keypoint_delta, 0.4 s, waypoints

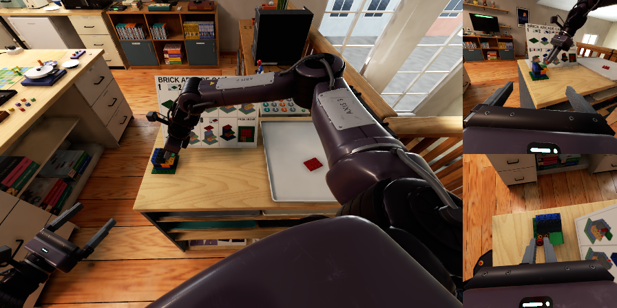R -232 510 411, -49 87 1, 2 0 100, 14. L -377 488 172, 36 19 91, 93 0 -37, 110. Base. Head -31 51. Camera 617, 0 78 63, 100 0 0

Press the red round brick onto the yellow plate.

R502500501500499514499499485 L500500500500500500500500500 B500500500 E500500
